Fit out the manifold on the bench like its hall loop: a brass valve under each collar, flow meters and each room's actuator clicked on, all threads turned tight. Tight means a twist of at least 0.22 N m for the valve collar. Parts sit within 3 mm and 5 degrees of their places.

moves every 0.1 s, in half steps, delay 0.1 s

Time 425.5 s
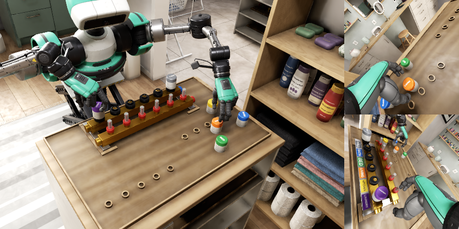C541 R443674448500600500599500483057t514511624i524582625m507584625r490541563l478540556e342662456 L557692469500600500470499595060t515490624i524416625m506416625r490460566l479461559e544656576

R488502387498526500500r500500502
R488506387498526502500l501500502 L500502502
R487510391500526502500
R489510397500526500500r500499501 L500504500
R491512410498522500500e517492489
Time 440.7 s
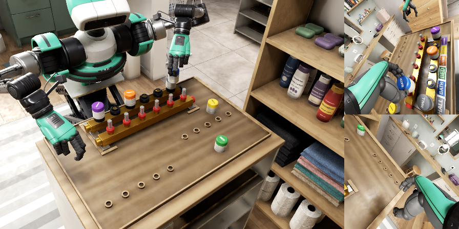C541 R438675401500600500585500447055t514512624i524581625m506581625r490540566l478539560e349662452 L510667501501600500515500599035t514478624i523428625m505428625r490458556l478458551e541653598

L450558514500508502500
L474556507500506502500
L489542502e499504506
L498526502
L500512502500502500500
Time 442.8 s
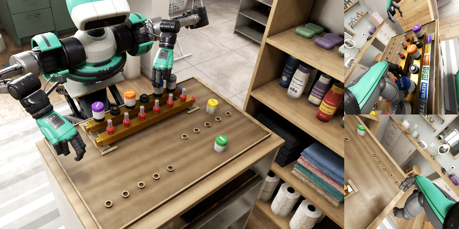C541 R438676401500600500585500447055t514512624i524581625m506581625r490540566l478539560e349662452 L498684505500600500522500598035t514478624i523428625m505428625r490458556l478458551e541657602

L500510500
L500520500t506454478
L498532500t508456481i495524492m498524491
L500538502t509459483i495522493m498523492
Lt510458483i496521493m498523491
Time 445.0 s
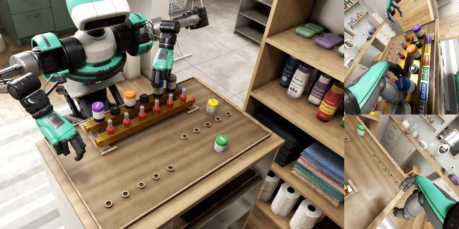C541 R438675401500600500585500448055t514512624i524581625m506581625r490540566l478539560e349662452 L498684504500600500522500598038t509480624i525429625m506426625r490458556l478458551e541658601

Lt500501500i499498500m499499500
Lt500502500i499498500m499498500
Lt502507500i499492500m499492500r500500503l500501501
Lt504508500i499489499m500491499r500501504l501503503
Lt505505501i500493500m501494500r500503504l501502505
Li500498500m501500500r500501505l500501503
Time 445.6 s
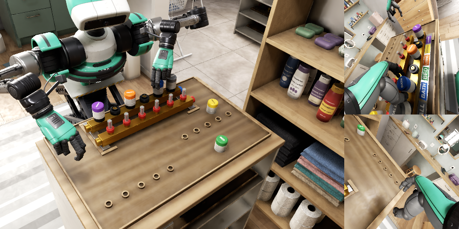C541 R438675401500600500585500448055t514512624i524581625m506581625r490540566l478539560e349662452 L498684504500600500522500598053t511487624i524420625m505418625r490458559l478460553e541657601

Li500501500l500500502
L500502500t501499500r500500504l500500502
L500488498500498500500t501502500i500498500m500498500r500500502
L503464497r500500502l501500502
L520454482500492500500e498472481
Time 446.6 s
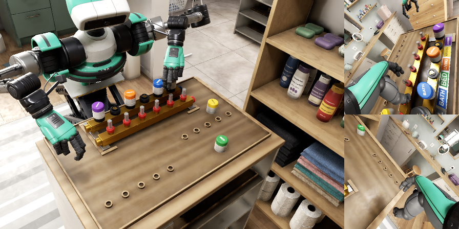C541 R438676401500600500585500447055t514512624i524581625m506581625r490540566l478539560e349662452 L510676492500600500507500600060t515491625i524416625m506416625r490460566l478461559e542652593

L583518420498474500500e501488441
L583520420498474500500
L583522420498474498500
L583524420498474498500
L583528420498474500500e491492430
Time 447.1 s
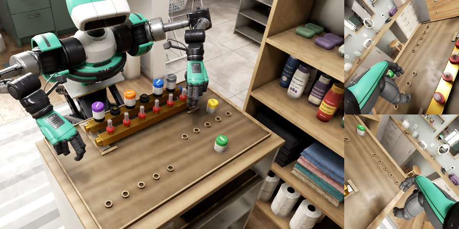C541 R438675401500600500585500447055t514512624i524581625m506581625r490540566l478539560e349662452 L530679472499600501485499599060t515491625i524416625m506416625r490460566l479461560e542650578

L583532420498474500500
L580532423498474498500
L573536428500474498500
L565536438498478498500
L552538450498482500500
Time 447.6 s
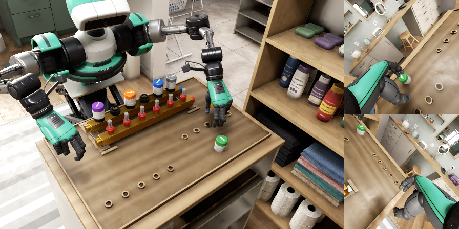C541 R438676401500600500585500447055t514512624i524581625m506581625r490540566l478539560e349662452 L550686452499600501464499593060t515491625i524416625m506416625r490460566l479461560e539650559

L539534463498486500500
L523530478498490500500
L510522490498494498500e495498487
L505512497
hold
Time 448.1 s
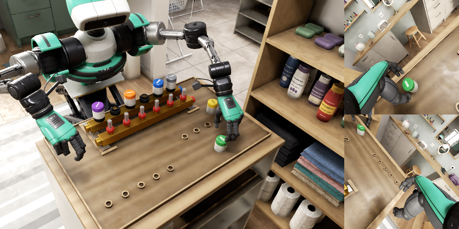C541 R438676401500600500585500447055t514512624i524581625m506581625r490540566l478539560e349662452 L558693444499600500454500589060t515491625i524416625m506416625r490460566l479461560e536654550

hold
hold
hold
hold
L500520500
L500538500t500498500i500503500m500503500
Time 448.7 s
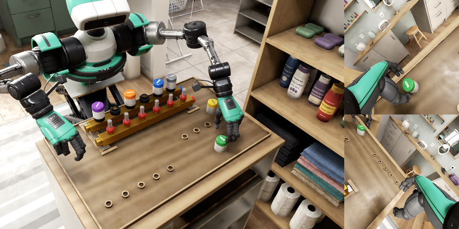C541 R438676401500600500585500447055t514512624i524581625m506581625r490540566l478539560e349662452 L558693444500600500454500589060t515491625i524416625m506416625r490460566l479461560e536653550

L502548500t500493500i500509500m500508500
L502540500t500489500i500512500m500512500
L500526500t500489500i500512500m500512500
Lt500489500i500507500
Lt500500499i500501500m500501500
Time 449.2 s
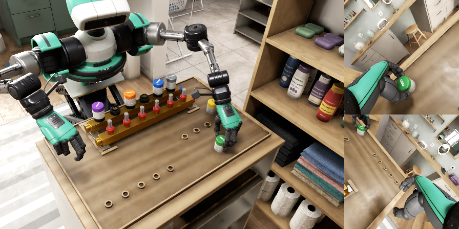C541 R438676401500600500585500447055t514512624i524581625m506581625r490540566l478539560e349662452 L559702443500600500454500589040t515481625i524427625m506427626r490460566l479461560e537657550

Lt502482496i499508498m500508497r500500499l500500499
Lt504464488i498517495m500516493r500500497l501500497
Lt505453479i497523492m499522490
Lt505454480r500500497l501499497
Lt505453479i497525492m499524490r500500497l501499497
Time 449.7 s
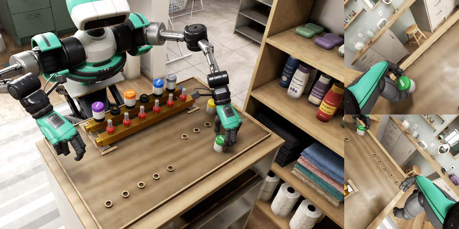C541 R438676401500600500585500447055t514512624i524581625m506581625r490540566l478539560e349662452 L559702443500600500454500589035t515479624i524429625m506429625r490460563l479461557e537657550

Lt505454479
Lr500500497l500500498
hold
L495490503m501524490r500499497l500500498
L490466508500502500500
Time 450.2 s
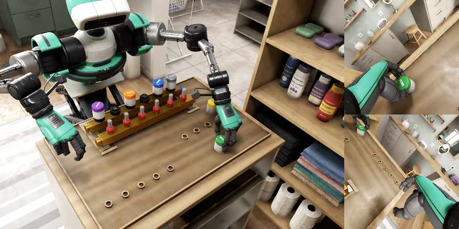C541 R438676401500600500585500447055t514512624i524581625m506581625r490540566l478539560e349662452 L559702443500600500454500589035t516478624i525429625m504429625r490460559l479460553e537657550

L471444518500504500500e500464520
L447432536500508500500r499499498l500499499
L424436549500510500500
L416442556500512500500
L412450557502512500500t504455480r500499499l500499499
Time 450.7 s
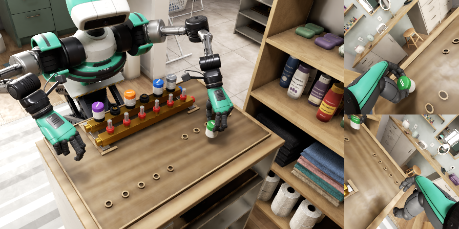C541 R437675401500600500585500448055t514512624i524581625m506581625r490540566l478539560e349662452 L547688451500600500458501591035t516478624i525429625m506429625r490458556l478459551e538651557

L412452559502512500500e503472554
L409456560502512502500e500472549
L409458562500512502500t504456481i496524492m500523491r500499500e498476545
L407462562500512500500t504458483i496523493m500522492e497480540
L407466562502512500500t504460484i496522493m500521492e496480536
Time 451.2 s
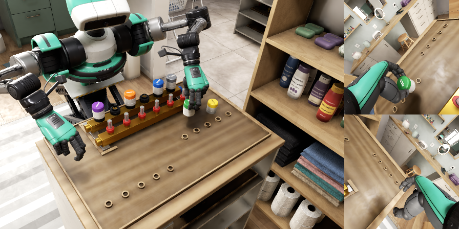C541 R438676401500600501585500447055t514512624i524581625m506581625r490540566l478539560e349662452 L526676466500600499468501595035t515479624i525429625m506428625r490457556l478458551e540645570

L405472561502512500500t504461485e494480529
L405474561502512502500t504462485i497521493m499521492e494482527
L404482563502512500500t505460484i497522493e494484525
L402486565502512500500t505458482i496524492m499523491e493482523
L405500561502512500500t505457481e492482519
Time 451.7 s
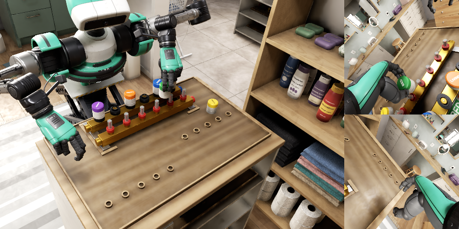C541 R438675401500600500585500448055t514512624i524581625m506581625r490540566l478539560e349662452 L503670482501600500477500597035t515479624i525429625m506428625r490457556l478458551e539641579

L412516557502510502500t505456481m499523490
L431530546502510502500
L452544533500508502500t506455480i497525491m499524490
L474546517500506500500
L489538506
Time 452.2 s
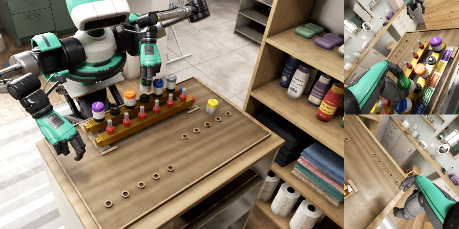C541 R438675401500600500585500448055t514512624i524581625m506581625r490540566l478539560e349662452 L485676494500600499485501599035t515479624i524429625m506429625r490457556l478458551e538640582

L496524501502502500500
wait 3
L500502500
hold
hold
L502508500
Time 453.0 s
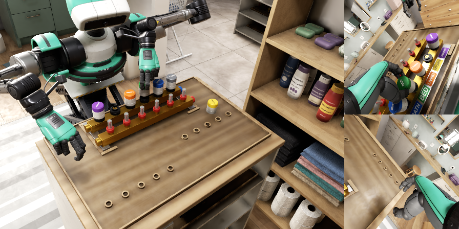C541 R438676401500600500585500447055t514512624i524581625m506581625r490540566l478539560e349662452 L484680494500600500486500599035t516479624i524429625m506429625r490457556l478458551e539641582

L502514498
L500516498
L500514498
L500514500t504455480
L500514500
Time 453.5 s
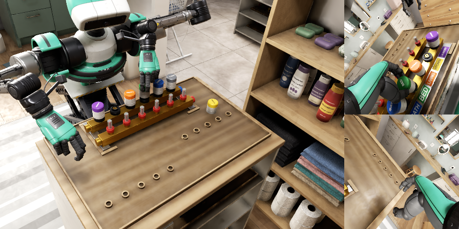C541 R438676401500600500585500447055t514512624i524581625m506581625r490540566l478539560e349662452 L485682494500600500486500599035t516479624i524429625m506429625r490457556l478458551e539642582

L500510502
hold
hold
hold
L500508500e497492503
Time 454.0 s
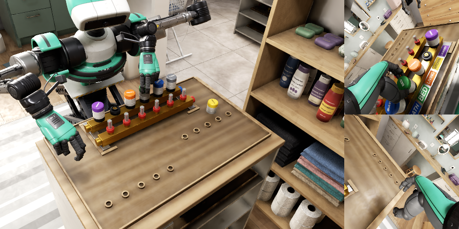C541 R438676401500600500585500447055t514512624i524581625m506581625r490540566l478539560e349662452 L485684494500600500487500599035t515479624i524429625m506429625r490457556l478458551e540643582

L500516500
L500526500
L500538500
L502540500t506452478i497525492m500524490
Lt506450476i497526491m499525489
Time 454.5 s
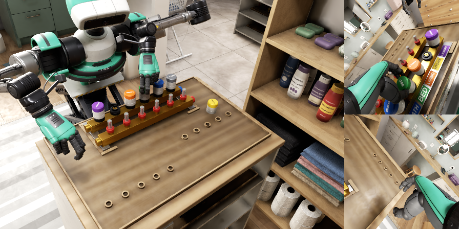C541 R437675402500600500585500448055t514512624i524581625m506581625r490540566l478539560e349662452 L485685494500600499486501599035t515480624i524430625m506430624r490457556l478458551e540643582

hold
hold
hold
L502520500
L502506500
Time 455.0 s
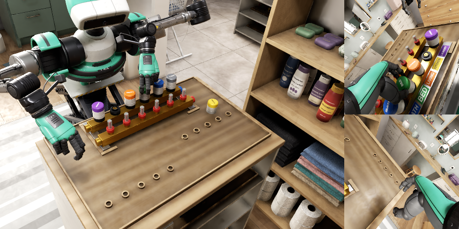C541 R437675402500600500585500447055t514512624i524581625m506581625r490540566l478539560e349662452 L484685494500600499487501599034t514479624i524430625m503430624r490457556l478458551e540643582

L502502500
L502498502
L502498502
hold
hold
L502500500t503473492i498513497m502513496
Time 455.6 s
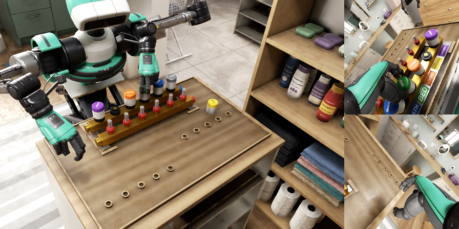C541 R437675401500600500585500447055t514512624i524581625m506581625r490540566l478539560e349662452 L484684494500600500487500599035t514479624i524430625m503430625r490457556l478458551e540643581

L502502500t500501500i500501500m500501500
Li500499500m499499500
L502498502m499500500
L503476503t500499500
L512454503t500500499i500499500m500499500
L546454504t500507500i499494500m500492500r500501502l500501501e499500533
L583468506t500511500i499487500m502486500r500500504l501502505
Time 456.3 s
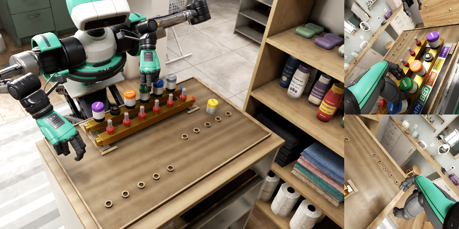C541 R438675401500600500585500448055t514512624i524581625m506581625r490540566l478539560e349662452 L486680494500600500486500599038t515481624i525428625m503428625r490457556l478458551e539642582

L609488509i499489500r500501505l500501504
L615500509t500504500i500494500m503495500r500503505l501502504
L615510509i500499500r500503504l500501504
L613514508498500500500r500502503l501501504
L612518510r500500502e498528536
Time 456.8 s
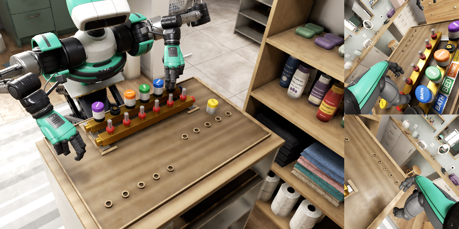C541 R438675401500600500585500448055t514512624i524581625m506581625r490540566l478539560e349662452 L510676495500600500487499599061t514491624i524416625m506415625r490460563l478461556e541651595

L612524510r500500502
L611528508l500500501
L607534507r500499501
L601536508
L590542507
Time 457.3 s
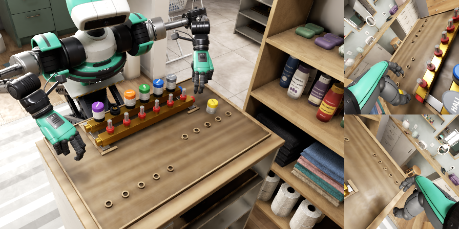C541 R438675401500600500585500447055t514512624i524581625m506581625r490540566l478539560e349662452 L538681497499600500487500599061t514491624i524416625m506415625r490460566l479461559e542659602

L572544505
L553544503
L530538502
L516530501
L504518501
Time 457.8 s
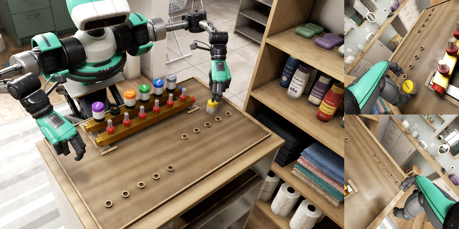C541 R438676401500600500585500447055t514512624i524581625m506581625r490540566l478539560e349662452 L555691498499600500487500599061t514491624i524416625m506415625r490459566l479461560e542663603

hold
hold
hold
hold
L502522500
L504540501t501496500i500503500m500503500
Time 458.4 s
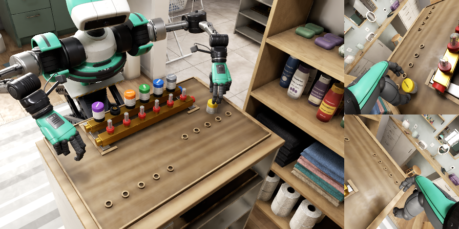C541 R438675401500600500585500447055t514512624i524581625m506581625r490540566l478539560e349662452 L556693498500600500487500599061t514491624i524416625m506415625r490459566l479461560e542663604

L502548500t501491500i500508500m500508500
L500538500t500487500i500512500m500512500
L500524500t500488500i500512500m500512500
Lt500490500i500510500m500511500
L500504502t501495499i499503499m500503499
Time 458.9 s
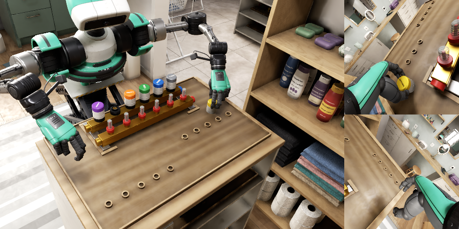C541 R438676401500600500585500447055t514512624i524581625m506581625r490540566l478539560e349662452 L556702498500600500487500599039t515481624i524428626m506427626r490459566l479461560e542666605

Lt502475494i498511497m500510496r500500498l500499498
Lt504458484i497519494m499518492r500500497l501500497
L500504500t505455480i498523493m499522491l501499497
Lt505454479i497525492m500524490r500500497l501499497
Li497526492r500500497
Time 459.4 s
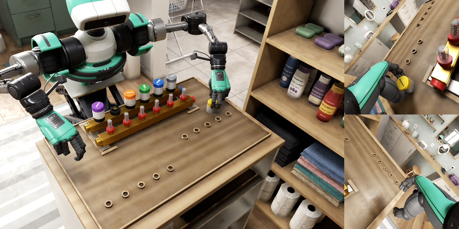C541 R438676401500600500585500448055t514512624i524581625m506581625r490540566l478539560e349662452 L556702498500600500487500599035t515478624i524428625m505428625r490460563l479460557e542666605

Lm500525490l500500498
Lr500500497l500500498
hold
L498490500t506454479r500499497l500499498e500488498
L498464500e501482494
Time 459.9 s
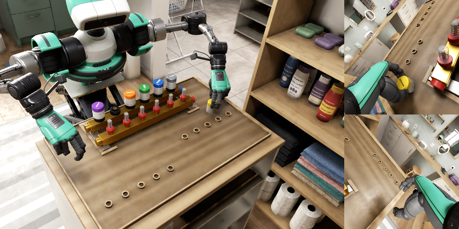C541 R438676401500600500585500447055t514512624i524581625m506581625r490540566l478539560e349662452 L556702498500600500487500599035t514478624i524429625m507427625r490460559l479460553e542666605

L486432497500502500500e499476487
L467412493500504498500t506457481i497524492m498524490r499499499l500499498e502474480
L446406486500506498500t506459483i497523493m498523491e501464476
L429414480t506460483i496522493m498522491
L417424478500504500500t506461485i496521494m499521492r500499499
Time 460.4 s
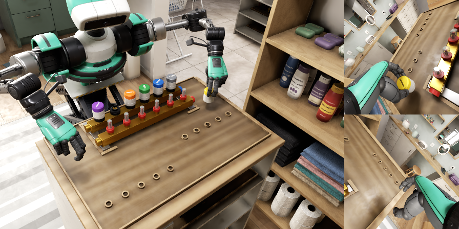C541 R438676401500600500585500447055t514512624i524581625m506581625r490540566l478539560e349662452 L549683496500600500489500599035t515478624i525429625m506428625r490458557l478458551e542660602

L407434476500504502500t506459483i497522493
L403444475500506502500t506456480i497524492m500523490
L399452474500506500500
L395460473500506500500e491450455
L393464473
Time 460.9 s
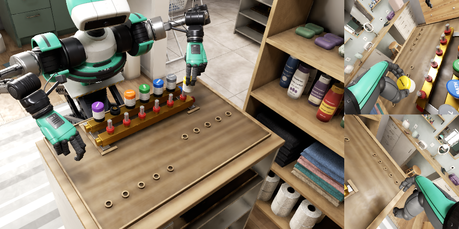C541 R438676401500600500585500447055t514512624i524581625m506581625r490540566l478539560e349662452 L525668490500600500493500600035t516478624i524429626m506428625r490457556l478458550e542652593

L391470472500504500500t505455479i497525491
L389476472500506500500m499524490
L389482472e480452442
L389488472500504502500e473450443
L387496472500504502500e470452440
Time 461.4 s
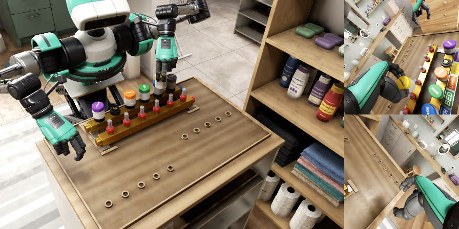C541 R438676401500600500585500447055t514512624i524581625m506581625r490540566l478539560e349662452 L498661483501600500497500600035t516478624i524429625m505428625r490457556l478458550e538640580

L387504472500506502500e467458436
L390512470500506500500e463460435
L391524472e459464434
L401538474500504500500e462472439
L414554479500504502500t504455480i497525492e467484446
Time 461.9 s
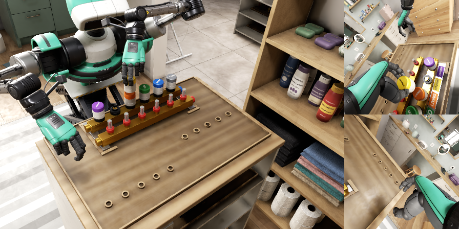C541 R438676401500600500585500447055t514512624i524581625m506581625r490540566l478539560e349662452 L470664476501600500501500600035t516478624i524429625m505429625r490457556l478458550e529630564

L436562484500504502500e477494456
L461564490e486502468
L481552494498502500500t503458482i496523493m501521492
L494540499t503460483i496522493m501520492
L498526502t503461485i497521494
